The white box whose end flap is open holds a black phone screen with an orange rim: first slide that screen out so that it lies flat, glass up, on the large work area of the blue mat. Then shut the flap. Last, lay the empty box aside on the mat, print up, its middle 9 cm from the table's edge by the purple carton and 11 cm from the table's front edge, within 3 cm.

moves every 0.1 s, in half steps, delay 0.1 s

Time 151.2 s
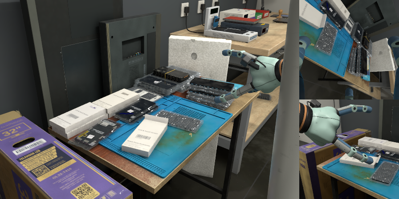C526 R560571434446544572558458569142t500418647i571541647m429541647e585465352

hold
R496500499501494496500
R490500500503486492500
R481502499505476486500
R471504497506466477500
R463504497509458472500
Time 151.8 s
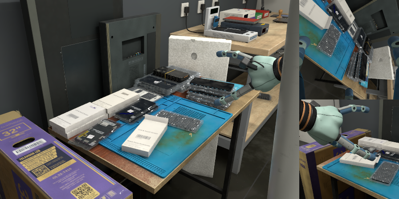C526 R556571433441547565544452575142t500418647i571541647m429541647e585465352

R459504496513450467500
R456506497512448465500
R456508497512448465500
R455510495514448466500
R455510495515450464500
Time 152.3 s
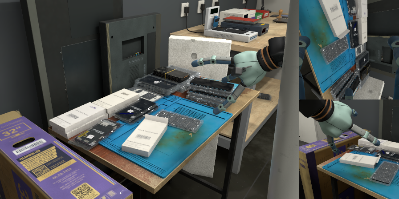C526 R544573431433561541489437577142t500418647i571541647m429541647e583466353

R455512495515450464500
R455512495518450464500
R455514495519452465500
R453516494519452465500
R453518494521450466500
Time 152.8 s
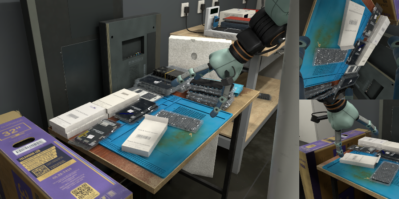C526 R532578429442578523437439547142t500418647i571541647m429541647e578467354

R456518494520452468500
R454520493523452467500
R454520493524452468500
R451522493524452468500
R452526492524452468500
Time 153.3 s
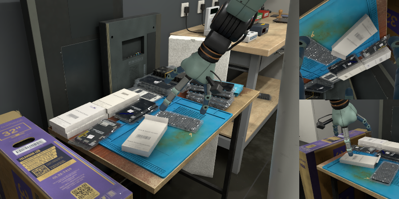C526 R520584427459590518409459499142t500418647i571541647m429541647e570469356

R452528492526450469500
R451530490526450469500
R457528492524456473500
R460526492523458477500
R468522493520466482500
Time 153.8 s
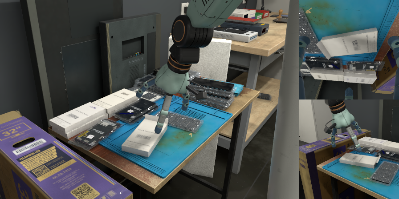C526 R508592426476594525413491451142t500418647i571541647m429541647e561472359

R479516495514476487500
R489508498507488493500
R496502499502496497500
hold
hold
